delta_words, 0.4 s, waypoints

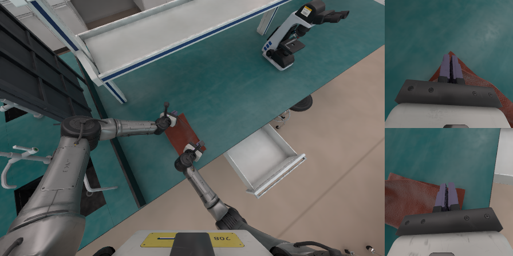R 44 747 183, 50 57 65, 79 0 -61, 4. L -114 742 387, 37 57 74, 90 -1 -44, 3. Base. Head 0 69. Camera 1691, 0 93 36, 100 0 0

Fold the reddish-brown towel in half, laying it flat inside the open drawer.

R left 4 up 12 near 4 tipaway 0 close 4 L left 4 up 10 near 2 tipleft 1 open 3 B500500500 E498500
